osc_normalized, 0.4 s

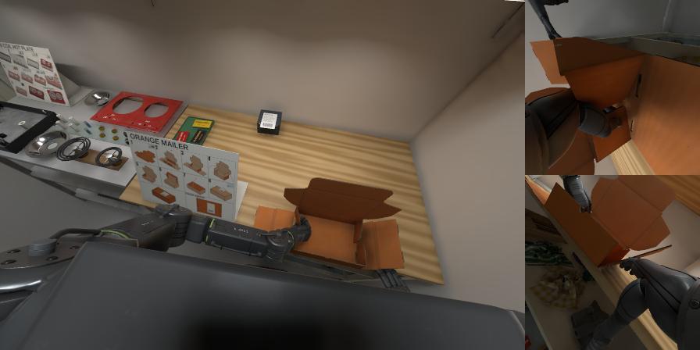R 166 -372 877, 37 12 -92, 87 29 39, 81, tips 13 -31 89, 17 108 91, 4 112 90, -11 111 88, -26 105 71. L 335 -102 887, 79 1 -62, 12 98 17, 0, tips 15 -34 103, 17 -44 106, 3 -40 103, -10 -35 100, -23 -40 92. Base. Head 8 58. Camera 117 9 1566, 53 8 -85, 14 -99 0

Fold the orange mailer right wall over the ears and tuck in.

[-0.001, 0.002, -0.004, -0.004, 0.002, -0.005, -1.00, 0.000, 0.000, 0.000, 0.009, 0.006, -0.008, 0.000, -0.006, 0.003, 0.000, 0.000, 0.000, 0.000, 0.000, 0.000, 0.001, -0.003, -0.001, 0.000, 0.000, 0.000, 0.99, 0.000, 0.000, 0.000, 0.000, 0.000, 0.000, 0.000, 0.000, 0.000, 0.000, 0.000, 0.000, 0.000, 0.000, 0.000, 0.000, 0.000, 0.000, 0.000, 0.000]
